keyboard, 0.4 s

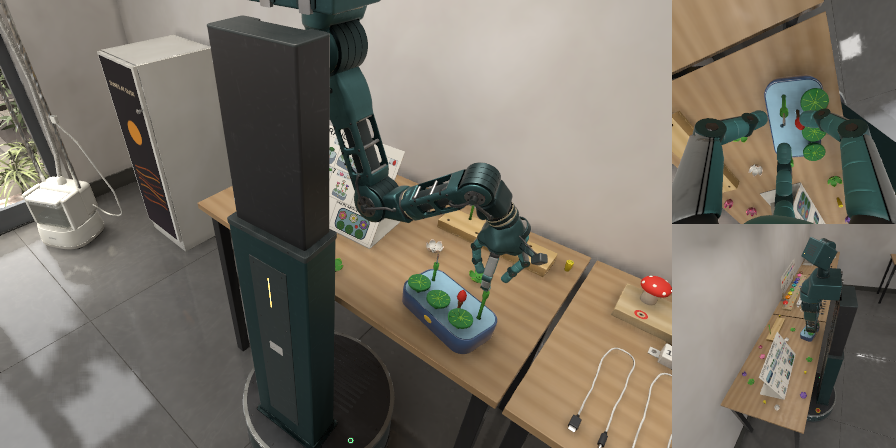R 344 661 685, 1 100 -1, -100 1 4, 44, tips 0 -31 152, 26 15 152, -26 15 152. Base. Camera 845, 1 61 80, 100 -1 0

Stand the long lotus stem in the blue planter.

> d10 r28 w50 q5 z4
